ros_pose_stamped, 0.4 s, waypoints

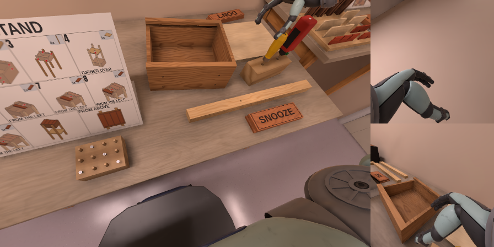R 554 -410 946, -12 49 -86, 98 19 -3, 66, tips 13 0 104, 17 78 105, 4 79 105. L 572 264 1274, 68 -19 -71, -68 18 -71, 64, tips 13 -1 104, 18 -78 105, 3 -78 106. Base. Head -19 47. Camera 228 -27 1183, 37 -22 -90, -31 -95 10
right_pose: {position: {x: 0.5536, y: -0.4103, z: 0.9456}, orientation: {x: -0.616, y: -0.742, z: -0.156, w: 0.213}}
right_gripper: {position: 0.0658}
right_thumb: {thumb_x: 0.0132, thumb_y: 0.0004, thumb_z: 0.1042}
right_index: {index_x: 0.0174, index_y: 0.0781, index_z: 0.1051}
right_middle: {middle_x: 0.0035, middle_y: 0.0795, middle_z: 0.1051}
left_pose: {position: {x: 0.5724, y: 0.2638, z: 1.2745}, orientation: {x: -0.562, y: 0.734, z: -0.304, w: 0.231}}
left_gripper: {position: 0.0641}
left_thumb: {thumb_x: 0.0129, thumb_y: -0.0010, thumb_z: 0.1043}
left_index: {index_x: 0.0176, index_y: -0.0776, index_z: 0.1054}
left_middle: {middle_x: 0.0035, middle_y: -0.0780, middle_z: 0.1055}
base: {forward: 0.0000, left: 0.0000, turn_left: 0.000}
head: {pan: -0.329, tilt: 0.829}

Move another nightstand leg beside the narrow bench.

right_pose: {position: {x: 0.4697, y: -0.4294, z: 0.9050}, orientation: {x: -0.595, y: -0.748, z: -0.177, w: 0.233}}
right_gripper: {position: 0.0639}
right_thumb: {thumb_x: 0.0132, thumb_y: 0.0007, thumb_z: 0.1042}
right_index: {index_x: 0.0174, index_y: 0.0780, index_z: 0.1052}
right_middle: {middle_x: 0.0035, middle_y: 0.0774, middle_z: 0.1051}
left_pose: {position: {x: 0.5709, y: 0.2642, z: 1.2751}, orientation: {x: -0.562, y: 0.733, z: -0.305, w: 0.231}}
left_gripper: {position: 0.0646}
left_thumb: {thumb_x: 0.0122, thumb_y: -0.0004, thumb_z: 0.1046}
left_middle: {middle_x: 0.0035, middle_y: -0.0786, middle_z: 0.1054}
base: {forward: 0.0001, left: -0.0001, turn_left: 0.000}
